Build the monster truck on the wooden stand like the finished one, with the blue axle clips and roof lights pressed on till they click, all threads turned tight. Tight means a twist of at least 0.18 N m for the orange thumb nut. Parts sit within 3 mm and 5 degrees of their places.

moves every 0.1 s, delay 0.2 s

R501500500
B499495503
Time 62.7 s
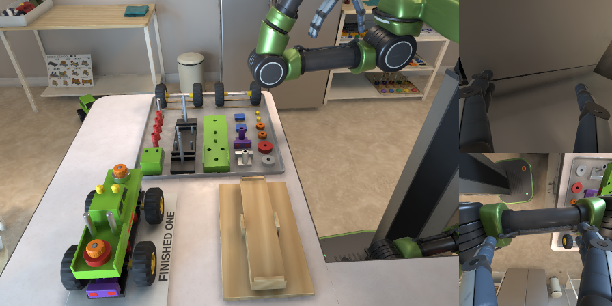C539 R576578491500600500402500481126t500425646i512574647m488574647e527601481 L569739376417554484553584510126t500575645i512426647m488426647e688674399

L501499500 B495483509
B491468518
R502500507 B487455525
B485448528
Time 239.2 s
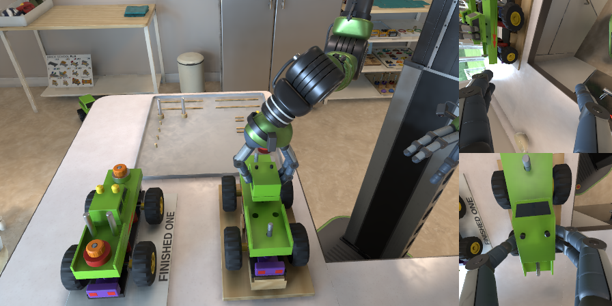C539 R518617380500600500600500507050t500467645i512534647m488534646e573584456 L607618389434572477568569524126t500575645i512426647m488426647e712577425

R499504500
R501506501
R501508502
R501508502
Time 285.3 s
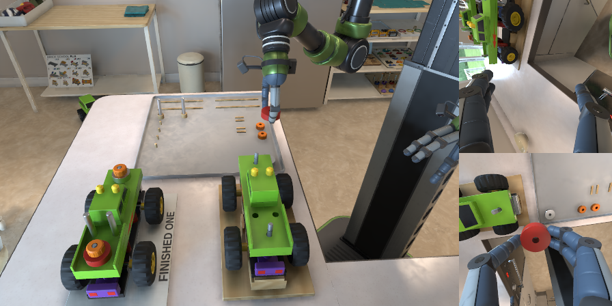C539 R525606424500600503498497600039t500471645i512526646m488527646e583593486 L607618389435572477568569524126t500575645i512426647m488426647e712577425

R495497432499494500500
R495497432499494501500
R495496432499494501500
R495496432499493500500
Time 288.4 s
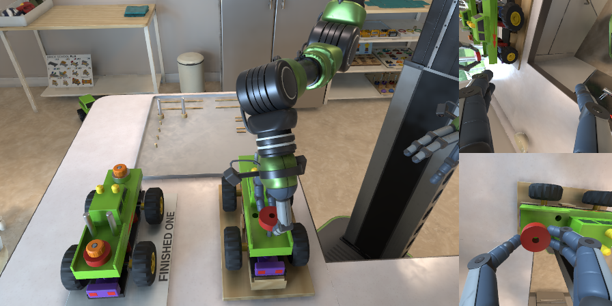C539 R519616353501600504476496597039t500471645i512526646m488527646e559571441 L607618388434572477568569524126t500575645i512426647m488426647e712577425

R500516502
R500521502
R500521502
R501516502
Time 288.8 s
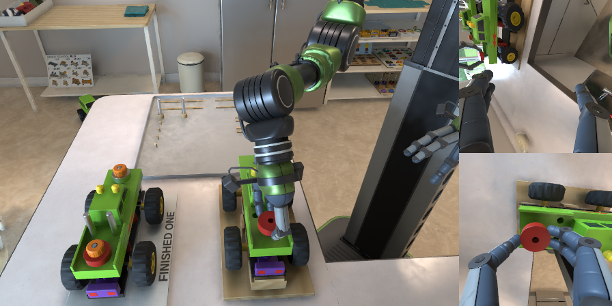C539 R519621353502600505476496597039t500470645i512526646m488527646e559570441 L607618388434572477568569524126t500575645i512426647m488426647e712577425

R501511502
hold
hold
hold
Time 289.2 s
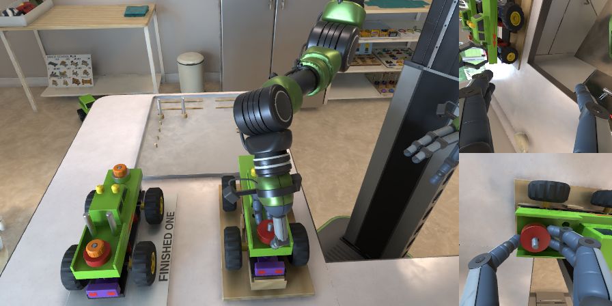C539 R519626353502600505476496597039t500470645i512526646m488527646e559571441 L607618388434572477568569524126t500575645i512426647m488426647e712577425

Rt500508499i500494499m500494499
R501499502t500501500i500500501m500500501
Rt500498500i500501500m500501500
Rt500497500i500503500m500502500
Rt500497499i500504499m500504499
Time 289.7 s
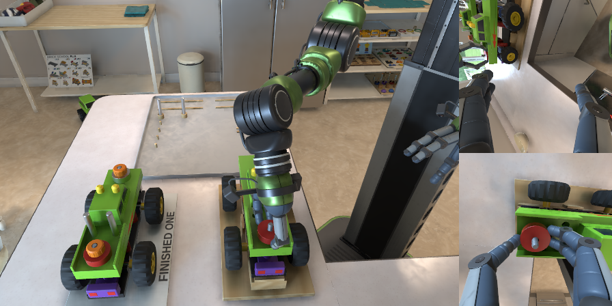C539 R519626353502600504476496597042t500469646i512527647m488528647e559571441 L607618388434572477568569524126t500575645i512426647m488426647e712577425

R501496501t500496500i500506500m500505500
R501485501t500497500m500505500
R500470502t500503500i500500501m500499500
R501454506499501501500t500505500i500496500m500496500
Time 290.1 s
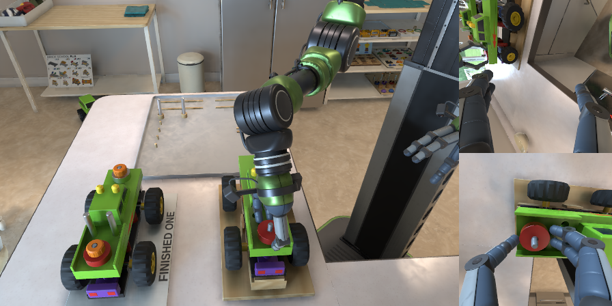C539 R519626353502600505476496597050t500465645i512532646m488532647e559571441 L607618388434572477568569524126t500575645i512426647m488426647e712577425

R501446514499503501500t500503500i500498500m500497500
R504451531500507500500t500504499i500496499m500496499
R505463547500510500500t500500501i500501500m500501500
R507481560500513500500i500501500m500501500
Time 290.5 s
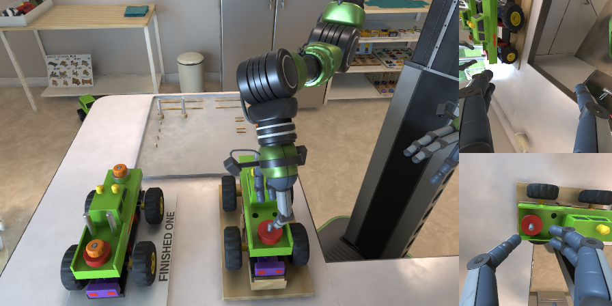C539 R519610356501600503478497597045t500468645i512530647m488530647e560572442 L607618388434572477568569524126t500575645i512426647m488426647e712577425

R507495566500514500500t500499500
R508504568501515500500
R508507568501515500500
R508509568501515500500
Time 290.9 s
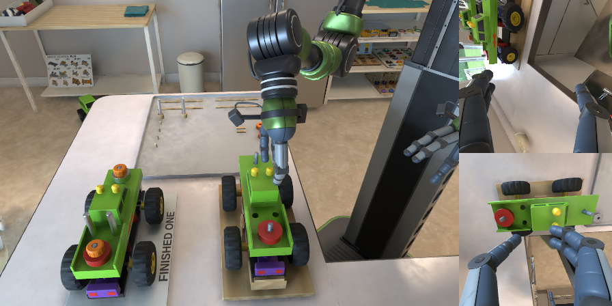C539 R521604376501600502493498600045t500468646i512530646m488530646e564581454 L607618389434572477568569524126t500575645i512426647m488426647e712577425

R507509568500515500500
R507509568500514501500
R508508568500514501500
R508508567501515501500
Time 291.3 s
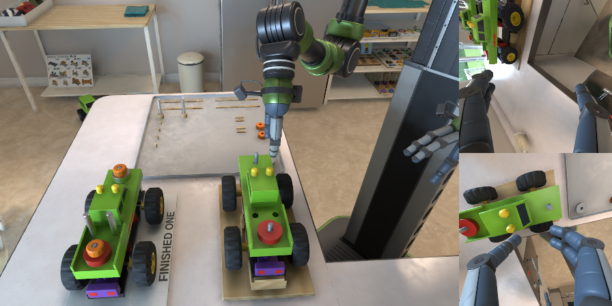C539 R524606399502600502511498599045t500468645i512531646m488530646e574589472 L607618389434572477568569524126t500575645i512426647m488426647e712577425

R508509567501515500500
R508512566501514500500
R508517564501514500500
R507529556501512501500
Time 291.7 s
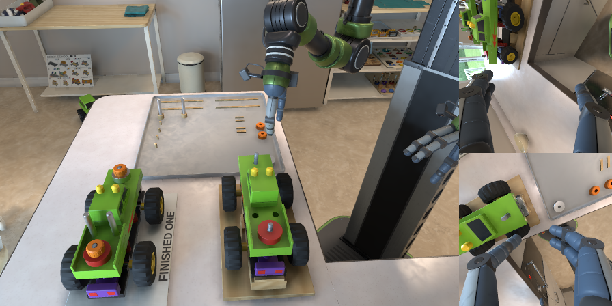C539 R526610423501600502529498596045t500468645i512531646m488530646e586593488 L607618389434572477568569524126t500575645i512426647m488426647e712577425

R505542545501510501500
R503554529501506501500
R502562516
R501566506500501500500
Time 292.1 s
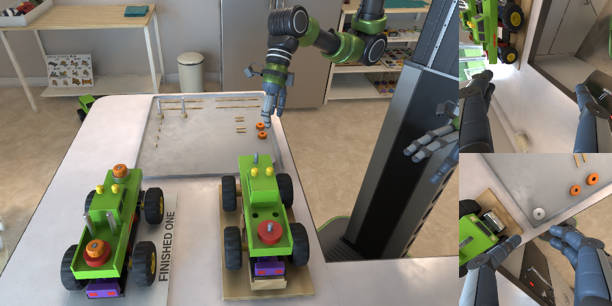C539 R528621442501600502542498591045t500468645i512531646m488530646e602593500 L607617389434572477568569524126t500575645i512426647m488426647e712577425

R500565502500501500500
R500555501
R501543501
R501525501
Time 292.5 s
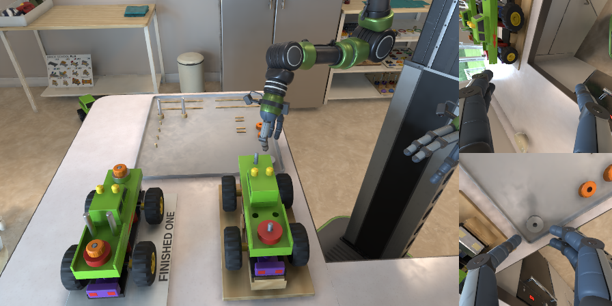C539 R528643444501600502544498590045t500468645i512531646m488530646e608591503 L607618389434572477568569524126t500575645i512426647m488426647e712577425

R501511500
R500502500
hold
hold
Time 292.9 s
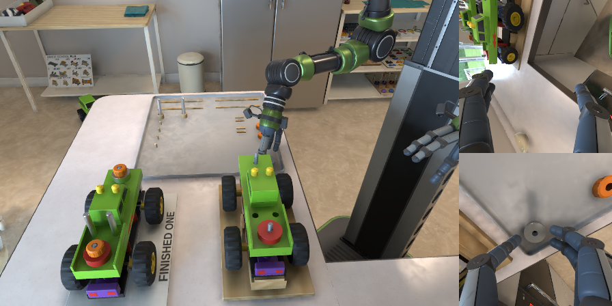C539 R528652444501600502544498590045t500468645i512531646m488530646e609591504 L607617389434572477568569524126t500575645i512426647m488426647e712577425

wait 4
R500500499
hold
hold
hold
R501507499
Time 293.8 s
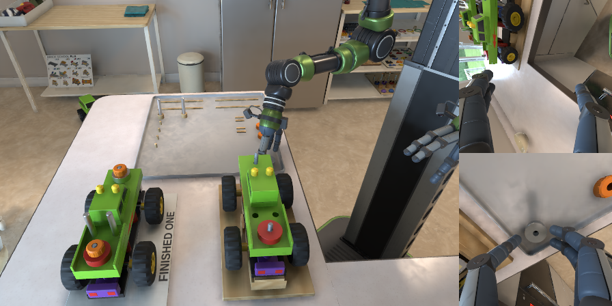C539 R528652444501600502544498590045t500468645i512531646m488530646e609591504 L607618389434572477568569524126t500575645i512426647m488426647e712577425

R502513498
R502518499
R501516499
R500511500
R500505500
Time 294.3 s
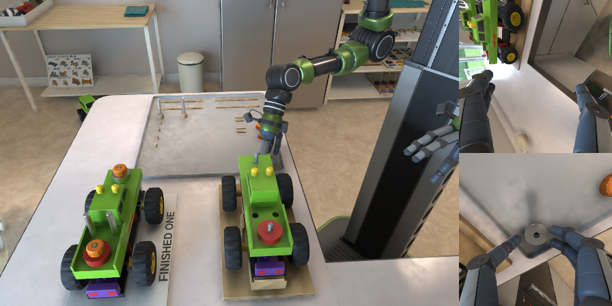C539 R529656443501600502544498590045t500468645i512531646m488530646e608591504 L607618389434572477568569524126t500575645i512426647m488426647e712577425

hold
Rt500503500i500496500m500496500
Rt500504500i500495500
Rm500495500
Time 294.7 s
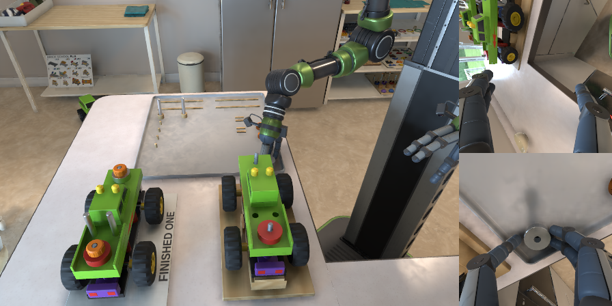C539 R529659443501600502544498590045t500468645i512530646m488530646e608591503 L607618389434572477568569524126t500575645i512426647m488426647e712577425

Rt500504500i500495500m500496500
Rt500504500i500495500m500496500
Rt500499500i500499500m500501500
Rt500505499i500497499m500496499
Rt500512497i500492498m500492498
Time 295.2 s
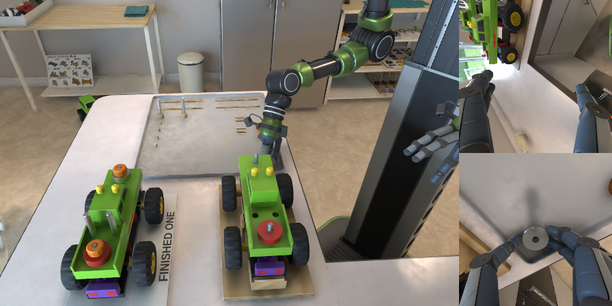C539 R529658443501600502544498590036t500472645i512525647m488525646e608591504 L607618389434572477568569524126t500575645i512426647m488426647e712577425

Rt500517495i500488497m500488497
hold
Ri500487496m500487496
hold
hold
Rm500487497
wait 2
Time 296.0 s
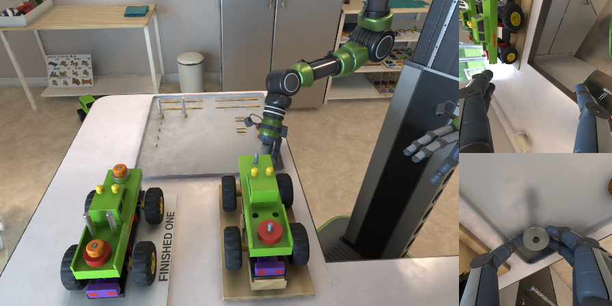C539 R529659443501600502544498590034t500474645i512524646m488525646e608591504 L607618389434572477568569524126t500575645i512426647m488426647e712577425

R500486500
R500471500
R499453498500499501500
R498443494500497501500
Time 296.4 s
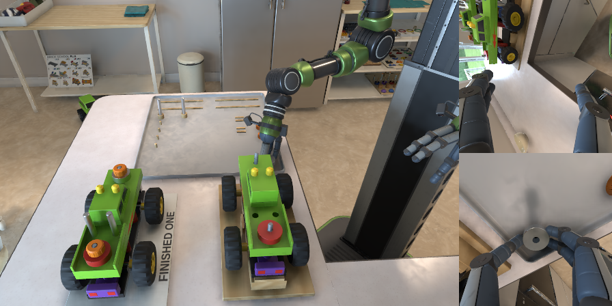C539 R529656443501600502544498590034t500474645i512524646m488525646e608591504 L607618389434572477568569524126t500575645i512426647m488426647e712577425

R495439485500494500500
R492440476500490500500
R488447465500486499500
R485453456500482499500
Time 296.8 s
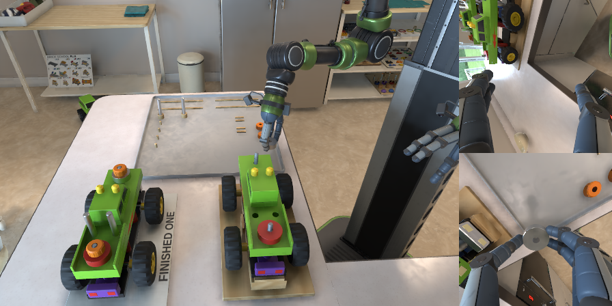C539 R528637440500600502540498592034t500474645i512524646m488524646e607592503 L607617389434572477568570524126t500575645i512426647m488426647e712577425

R482459450500480499500
R481463448500479500500
R481466447500478500500
R483471449500479500500
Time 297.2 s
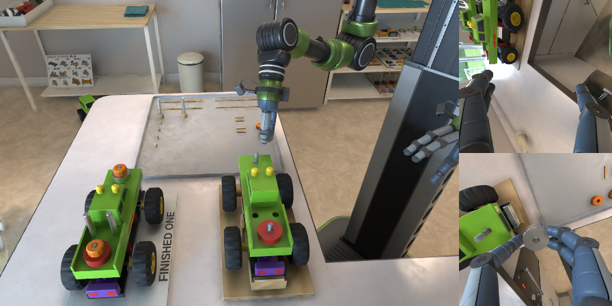C539 R521619422500600502516498599034t500474645i512524646m488524646e587593489 L607618389435572477568569524126t500575645i512426647m488426647e712577425

R487488460500484500500
R492506474499490500500
R496513489499495500500
hold
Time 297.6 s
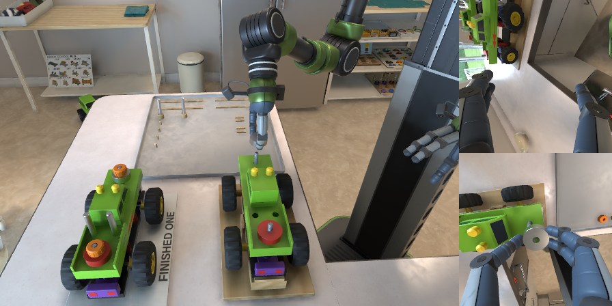C539 R516613408499600503496497600034t500474645i512524646m488524646e575591478 L607618388435572477568569524126t500575645i512426647m488426647e712577425

R501502501
hold
hold
hold
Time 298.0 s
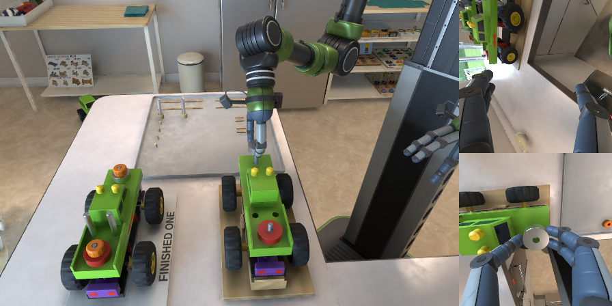C539 R516616406499600502493498600034t500474645i512524646m488524646e574590477 L607617389434572477568569524126t500575645i512426647m488426647e712577425

hold
R501502501501500499500
R500504501
R500507501501500499500
R500510501
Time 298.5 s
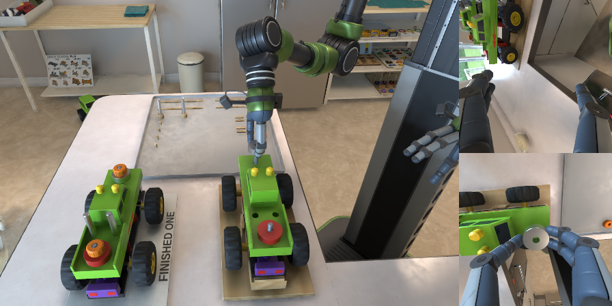C539 R516616406499600502493498600034t500474645i512524646m488524646e574590477 L607618389435572477568569524126t500575645i512426647m488426647e712577425

R501516501
R501522501
R501521501
R501517501
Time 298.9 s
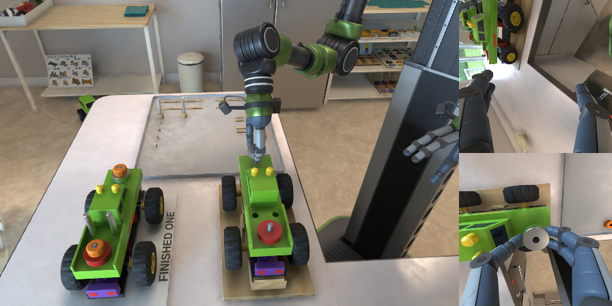C539 R515620406500600503493497600034t500474645i512524646m488524646e574590477 L607618389435572477568569524126t500575645i512426647m488426647e712577425

R501509501
hold
R501501501
hold
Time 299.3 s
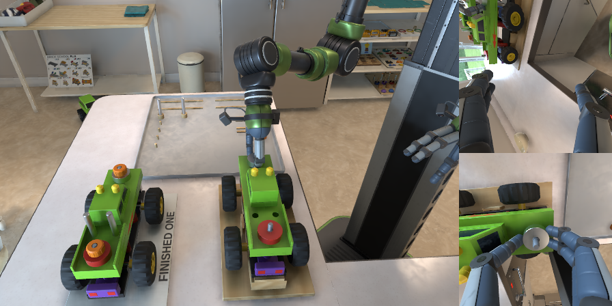C539 R516626406500600503493497600034t500474644i512524646m488525646e576591479 L607618389435572477568569524126t500575645i512426647m488426647e712577425

hold
R501500501t500507498i500493498m500493498
R500499501500500501500t500499500i500499500m500499500
Rt500499500i500501500m500502500
Rt500498500i500503500m500503500
Rt500497500i500504500m500504500
R501497501t500497500
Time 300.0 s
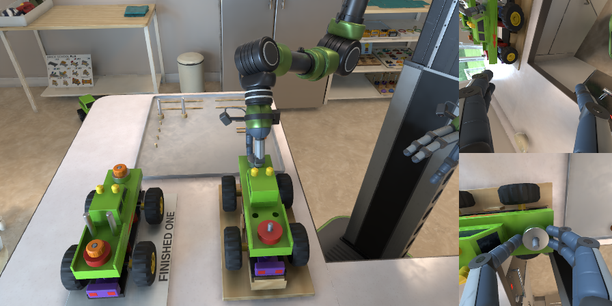C539 R515626406500600503493497600037t500472645i512526647m488526647e576591479 L607618389435572477568569524126t500575645i512426647m488426647e712577425

R501486501
R501474504t500503501i500498500m500497500
R503465516t500502501m500497500
R505467530t500507499i500494499m500494499
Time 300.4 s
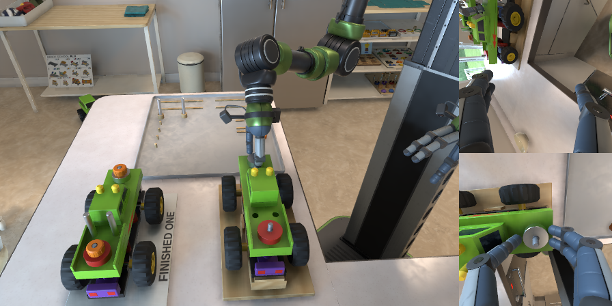C539 R515624406499600503493497600043t500469645i512529647m488529647e576591479 L607618389435572477568569524126t500575645i512426647m488426647e712577425

R508486544t500501500i500499500m500499500
R509509553t500507498i500494499m500494499
R510526557t500499501i500501501m500501501
R509533557
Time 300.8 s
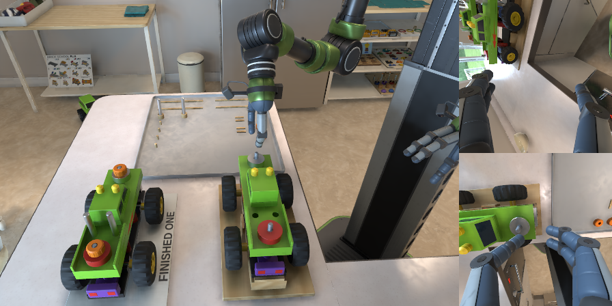C539 R517615417499600502493498600034t500473645i512525646m488525646e577592481 L607618388435572477568569524126t500575645i512426647m488426647e712577425

R509535556m500503500
R510535555
R510534555i500501500
R510534555
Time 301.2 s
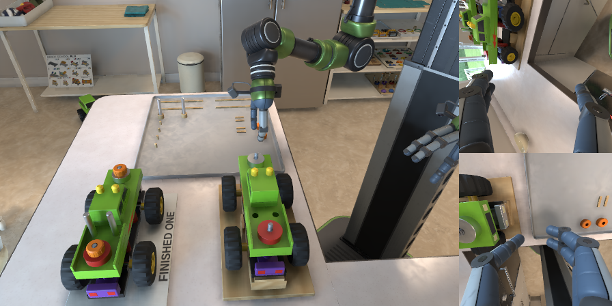C539 R520627437500600502493498600035t500473646i512525647m488525647e590593492 L607617389434572477568569524126t500575645i512426647m488426647e712577425

R509534556
R509535556
R509535555
R509534553
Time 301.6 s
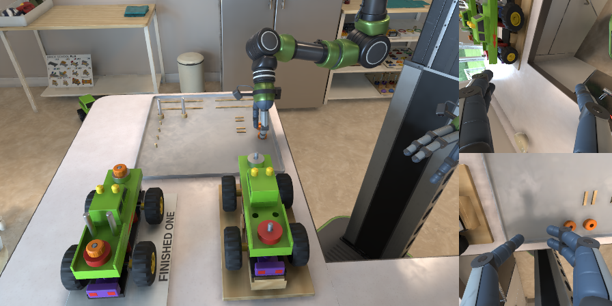C539 R523639456500600502493498600036t500473646i512526647m488526646e603593497 L607618389434572477568569524126t500575645i512426647m488426647e712577425

R508528545
R506522535
R504513521
R502506510
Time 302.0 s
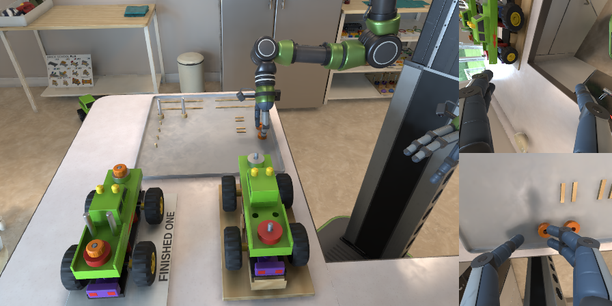C539 R526650474499600502493498600036t500473646i512526647m488526646e611591494 L607617389434572477568569524126t500575645i512426647m488426647e712577425

hold
hold
hold
hold
hold
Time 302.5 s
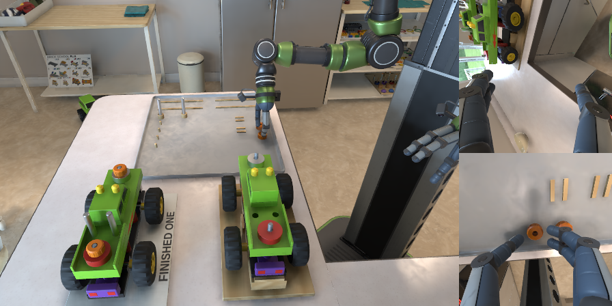C539 R526652478499600503493497600036t500473646i512526647m488526646e612591493 L607618389434572477568569524126t500575645i512426647m488426647e712577425

R501506499501500500500
R501513499
R502517499501499499500
R501516500
R501511500
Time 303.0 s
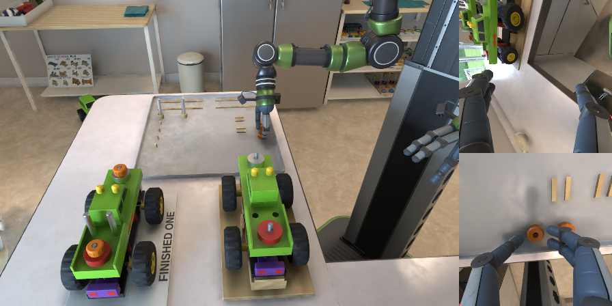C539 R527656477500600504493496600036t500473646i512526647m488526646e611591493 L607618389434572477568569524126t500575645i512426647m488426647e712577425

hold
hold
Rt500504500i500495499m500497500
Rt500505500i500494499m500496500
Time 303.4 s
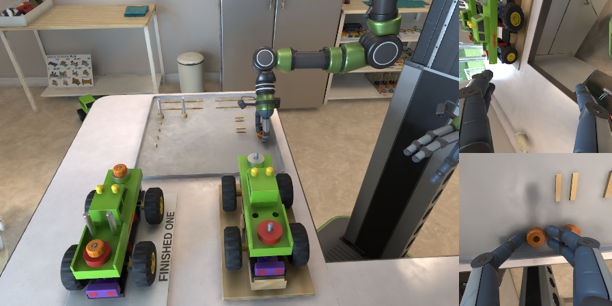C539 R527658477500600504492496600036t500473645i512526647m488526646e611591493 L607617389434572477568569524126t500575645i512426647m488426647e712577425

Ri500495500m500496500
Rt500505500i500496500m500496500
Rt500506499i500496500m500496500
Ri500495500m500496500
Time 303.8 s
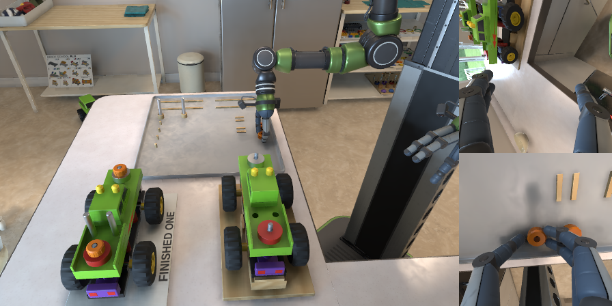C539 R527658477500600503492497600030t500475646i512521646m488522646e611591493 L607618389434572477568569524126t500575645i512426647m488426647e712577425

Rt500506499i500495500m500496500
Rt500502500i500499500m500496500
Rt500501500i500501500m500496500
Rt500504499i500497499m500499500
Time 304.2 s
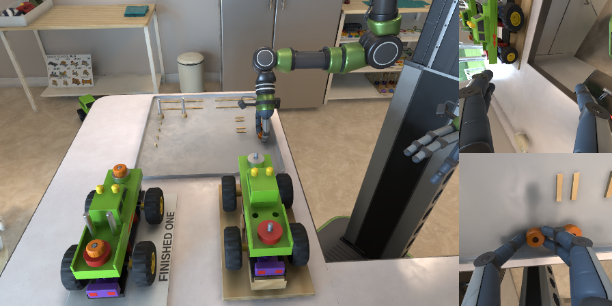C539 R527658477500600503492497600024t500477646i512517647m488518646e611591493 L607618389434572477568569524126t500575645i512426647m488426647e712577425

Rt500509497i500493498m500496498
Rt500514495i500490497m500492497
hold
Ri500491497m500492497
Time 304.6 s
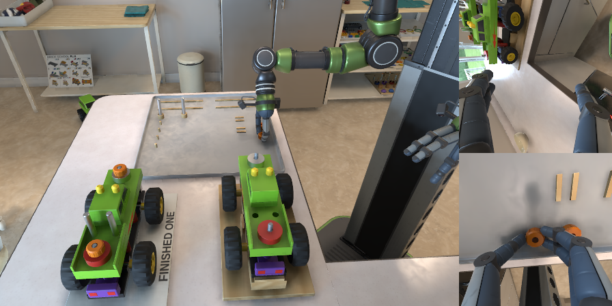C539 R527658477500600503492497600022t500478645i512516646m488517646e611591493 L607618389434572477568569524126t500575645i512426647m488426647e712577425

Rm500491497
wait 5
R500487500
R500473498500499501500
R499458488499497501500t500510497i500493497m500493497
